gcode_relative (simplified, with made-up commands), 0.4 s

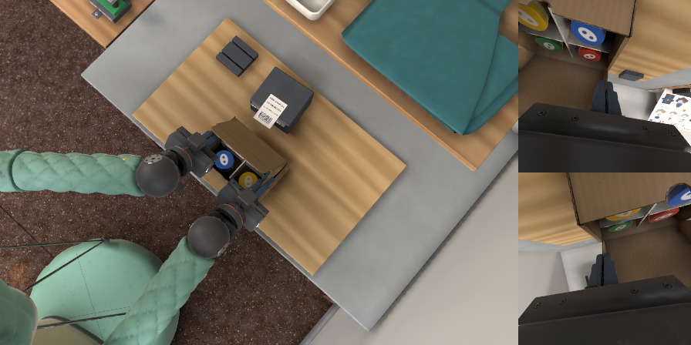R 592 -346 115, 87 -20 -45, 23 97 1, 2. L 628 -187 125, 78 -16 -60, 19 98 -1, 2. Base. Camera 392 -439 1314, 17 10 -98, 49 -87 0

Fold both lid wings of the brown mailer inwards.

T1 G91 G1 X-4.5 Y0.1 Z-9.2 A-1.4 B-6.2 C0.0 S4.5
T2 G91 G1 X-5.4 Y0.9 Z-9.0 A-1.6 B-6.0 C0.0 S4.5
